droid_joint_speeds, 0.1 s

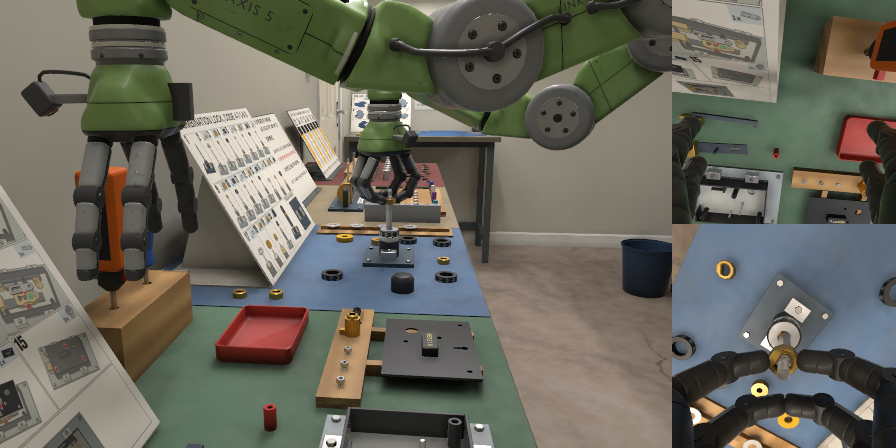R joints -7 -19 56 77 116 152 59, 445 -152 102, 0 -1 -100, 43 90 -1, 17, tips 19 -17 131, 18 16 130, -18 6 130, -18 -6 130. L joints 42 -36 92 58 115 153 -164, 344 435 178, 0 0 -100, 54 -84 0, 126, tips 18 74 147, 18 -74 147, -18 -74 147, -18 74 147. Torso joints 798. Base. Camera -80 744 306, 56 -80 -23, -82 -58 -1

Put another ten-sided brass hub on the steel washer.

[0.00, 0.08, -0.32, 0.04, 0.39, -0.48, 0.39, 0.98, 0.000, 0.000, 0.000, 0.000, 0.000, 0.000, 0.000, 0.000, 0.000, 0.000, 0.000, 0.000, 0.00, 0.00, -0.01, 0.01, 0.00, -0.01, 0.01, 0.00, 0.000, 0.000, 0.000, 0.000, 0.000, 0.000, 0.000, 0.000, 0.000, 0.000, 0.000, 0.000, 0.002, 0.000, 0.000, 0.00]
